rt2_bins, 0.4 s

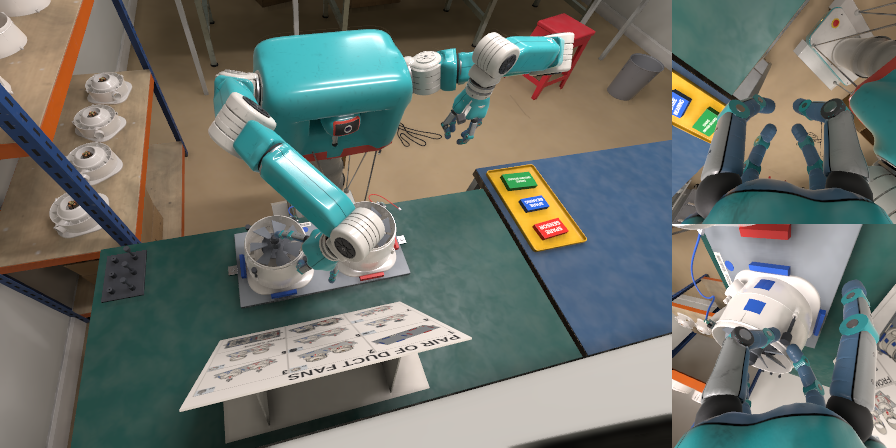R 528 -196 117, -34 -34 -88, 70 -72 1, 15, tips 0 -15 122, 78 0 121, 0 13 123, -77 0 121. L 303 265 180, 1 -1 -100, -6 -100 1, 31, tips 0 22 123, 22 0 123, 0 -22 123, -22 0 123. Base. Camera 846 -262 764, -50 20 -84, 28 96 6

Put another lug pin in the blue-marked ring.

0 121 135 137 128 128 128 211 128 127 129 135 128 123 128 129 128 117 128 120 128 128 128 128 128 128 193 128 128 128 128 128 128 128 128 128 128 128 128 128 128 128
